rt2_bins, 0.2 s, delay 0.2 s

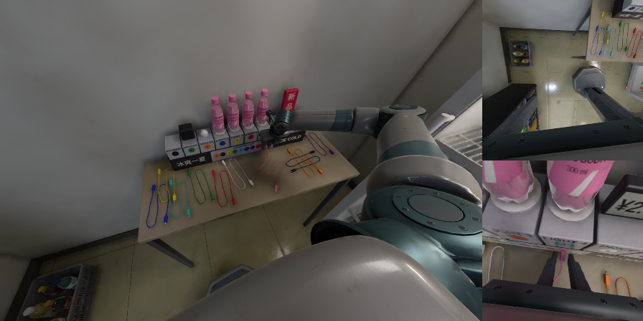R 629 -440 61, 40 -6 -91, -15 -99 -1, 27. L 405 476 505, -11 -3 -99, 3 -100 3, 128. Base. Head -27 50. Camera 123 -34 684, 58 -29 -76, -45 -89 0

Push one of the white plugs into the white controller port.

0 122 144 142 128 127 131 202 128 128 128 128 128 128 0 128 128 128 128 128
